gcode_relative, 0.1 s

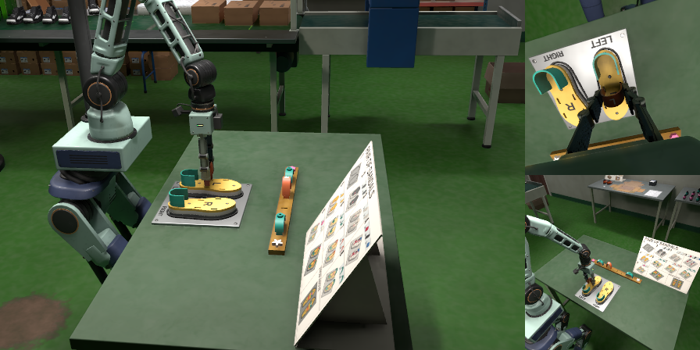R 351 -116 904, 0 0 -100, -1 100 0, 44. Base. Camera 719 -1611 1616, -12 89 -43, 99 13 -3

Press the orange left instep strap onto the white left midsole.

G91 G1 X0.4 Y0.4 Z-1.8 A0.0 B0.0 C0.0 S34.0
